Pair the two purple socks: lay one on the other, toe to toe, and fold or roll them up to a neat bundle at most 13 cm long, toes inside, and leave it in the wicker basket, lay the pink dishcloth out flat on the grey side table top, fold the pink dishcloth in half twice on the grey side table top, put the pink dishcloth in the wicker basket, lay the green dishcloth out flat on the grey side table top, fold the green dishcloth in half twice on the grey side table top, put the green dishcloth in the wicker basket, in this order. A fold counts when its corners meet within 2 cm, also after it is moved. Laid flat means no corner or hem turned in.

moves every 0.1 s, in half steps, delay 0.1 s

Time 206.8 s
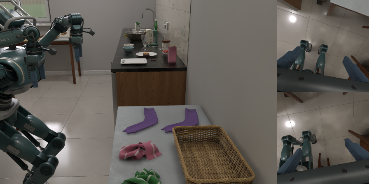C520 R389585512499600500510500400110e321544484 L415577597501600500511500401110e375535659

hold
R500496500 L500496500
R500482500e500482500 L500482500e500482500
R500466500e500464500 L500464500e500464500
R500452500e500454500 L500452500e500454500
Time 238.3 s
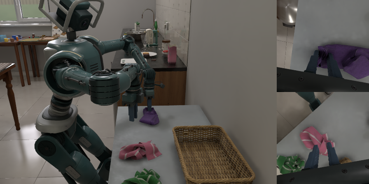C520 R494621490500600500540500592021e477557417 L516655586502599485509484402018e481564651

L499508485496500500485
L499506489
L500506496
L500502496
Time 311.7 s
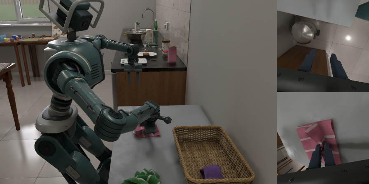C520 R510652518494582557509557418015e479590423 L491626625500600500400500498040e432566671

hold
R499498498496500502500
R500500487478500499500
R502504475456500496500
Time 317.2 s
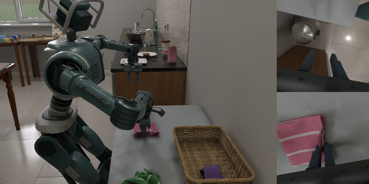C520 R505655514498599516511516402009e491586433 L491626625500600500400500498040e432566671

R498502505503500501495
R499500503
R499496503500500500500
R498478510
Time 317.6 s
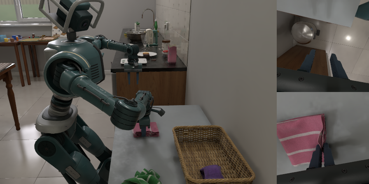C520 R505655515498598517511518402007e491586433 L491626625500600500400500498040e432566671

R498452519
R498430528
R497422530
R494424529e524462522
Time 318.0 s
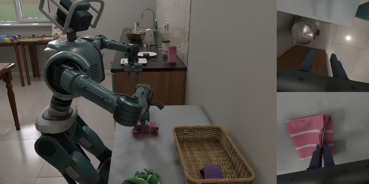C520 R504644519498598517511518402007e494581437 L491626625500600500400500498040e432566671

R496436524
R498462514
R500488504
hold
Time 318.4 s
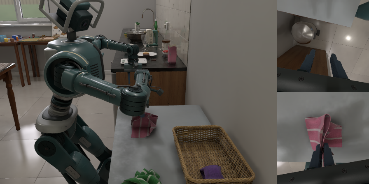C520 R504633523498598517511517402007e497577439 L491626625500600500400500498040e432566671

hold
hold
hold
hold
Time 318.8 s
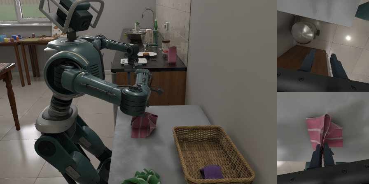C520 R504633524498598517511517402007e497577439 L491626625500600500400500498040e432566671

hold
R500516491504500500500
R501532484512500501500
R502544477517500503500
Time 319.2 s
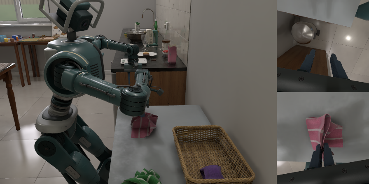C520 R504635522498598520511520403007e495579436 L491626625500600500400500498040e432566671

R503550474519498502500
R504554476519500502500
R503554479519500502500
R503546483516500501500
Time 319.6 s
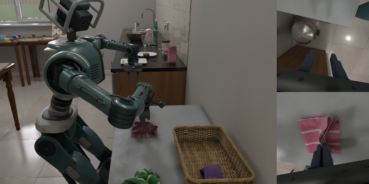C520 R504646518496594533511533406003e485585427 L491626625500600500400500498040e432566671

R502536486511500499532
R502518486495500498500
R503506483481500498500
R503498483474500497500
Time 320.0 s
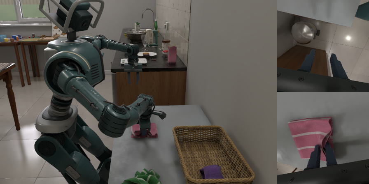C520 R505652514496594535511535407023e483587425 L491626625500600500400500498040e432566671

R502496481472502498500e528482522
R502490481477500498500
R501480484481500498500
R503468492481500498500
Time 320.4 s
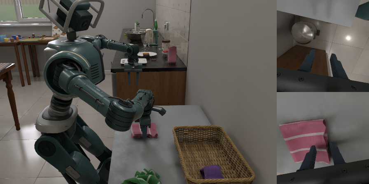C520 R505651510498598518512518402035e488583429 L491626625500600500400500498040e432566671

R506458504479500499500
R507458510479500499500
R505462511481500498500
R503478505488500499500
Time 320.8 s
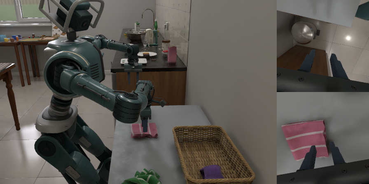C520 R507642511500600503512503401035e495579436 L491626625500600500400500498040e432566671

R501492502
hold
hold
R495520498503504501500
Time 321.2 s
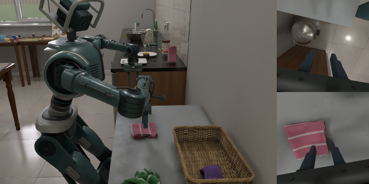C520 R507640511500600500512500401035e496578437 L491626625500600500400500498040e432566671

R489540494503506501500
R488550493503506501500
R490552493502506499500
R495546498502504499500
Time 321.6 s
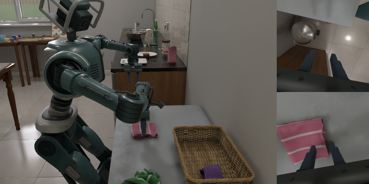C520 R505650510500600502507502400035e493583436 L491626625500600500400500498040e432566671

R497536499
R500520500
hold
hold
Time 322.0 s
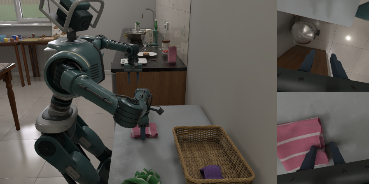C520 R504655510500600502507502400035e493586436 L491626625500600500400500498040e432566671

hold
R500502504502500499491
R501502506502500499484e504496505
R500500509
R499500507501500502490
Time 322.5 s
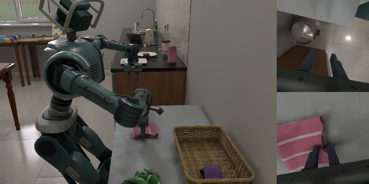C520 R504655511500600503507503400019e493585437 L491626625500600500400500498040e432566671

R500500509503500501500
R500502509503500501494
R501502506502500499494
R500500504502500499500
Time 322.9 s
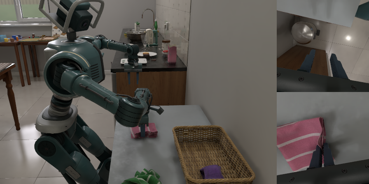C520 R504655513500600504507504400006e494586437 L491626625500600500400500498040e432566671

R500502504503500501500
R500502504503500501500
hold
R499496503
